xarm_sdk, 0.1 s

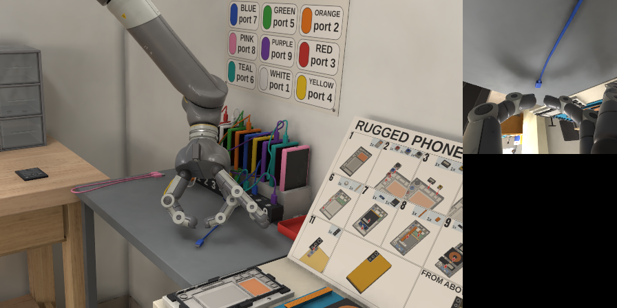R 495 -244 39, -44 -32 -84, 43 -89 11, 12, tips 0 -19 158, 30 123 159, 0 17 160, -30 125 157. Base. Camera -263 -810 473, 80 53 -29, 56 -83 4
arm.set_servo_cartesian([494.5, -244.2, 38.7, 172.2, 32.5, 21.7])
arm.set_gripper_position(66)
arm.move_thumb(0.0, -18.5, 157.6)
arm.move_index(30.3, 122.8, 158.8)
arm.move_middle(0.0, 16.6, 159.7)
arm.move_ring(-30.3, 125.0, 156.8)
base.move(0.0, 0.0, 0.0)

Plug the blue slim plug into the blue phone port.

arm.set_servo_cartesian([495.9, -244.3, 33.1, 172.2, 32.5, 19.2])
arm.set_gripper_position(63)
arm.move_thumb(0.0, -18.5, 157.7)
arm.move_index(30.3, 125.2, 156.4)
arm.move_middle(0.0, 16.7, 159.6)
arm.move_ring(-30.3, 124.5, 156.4)
